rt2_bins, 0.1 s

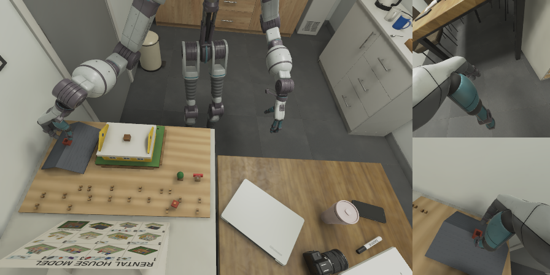R 409 -730 872, 20 -4 -98, -28 -96 -2, 21, tips 21 29 153, 23 87 155, 8 54 93. L 304 390 620, -14 -9 -99, -99 -3 15, 119, tips 22 14 152, 30 -130 154, 6 -130 154. Base. Camera 964 -267 1661, -49 17 -85, 20 98 8

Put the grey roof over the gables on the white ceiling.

0 128 128 125 127 128 125 211 128 128 128 128 128 128 128 128 128 128 128 128 128 128 128 0 128 128 128 128 128 128 128 128 128 128 128 128
